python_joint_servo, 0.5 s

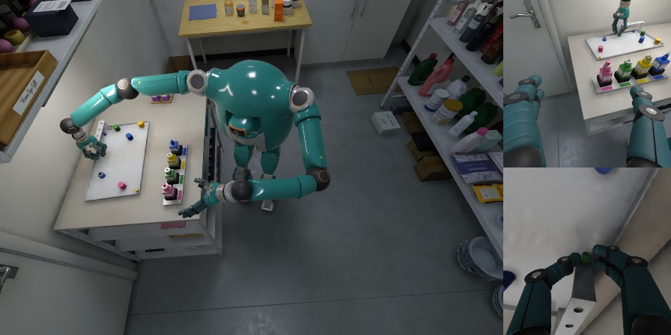R joints 64 87 -72 42 107 -76 9, 398 -733 890, -2 -7 -100, 76 -65 3, 17, tips 0 -18 145, 12 16 146, -12 17 146. L joints 75 42 -44 95 -83 50 -120, 528 -72 1063, 15 -87 -47, -99 -13 -7, 126, tips 0 75 146, 12 -74 147, -12 -74 147. Torso joints 467. Base. Camera 793 305 1874, -48 -21 -85, -32 95 -5
right.servo_j([1.113, 1.527, -1.260, 0.728, 1.867, -1.324, 0.163])
right.gripper.move(0.017)
right.move_thumb(0.000, -0.018, 0.145)
right.move_index(0.012, 0.016, 0.146)
right.move_middle(-0.012, 0.017, 0.146)
left.servo_j([1.306, 0.728, -0.774, 1.653, -1.445, 0.871, -2.095])
left.gripper.move(0.126)
left.move_thumb(0.000, 0.075, 0.146)
left.move_index(0.012, -0.074, 0.147)
left.move_middle(-0.012, -0.074, 0.147)
torso.move(0.467)
base.move(0.000, 0.000, 0.000)

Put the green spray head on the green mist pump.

right.servo_j([1.068, 1.509, -1.257, 0.715, 1.879, -1.285, 0.175])
right.gripper.move(0.018)
right.move_index(0.012, 0.017, 0.146)
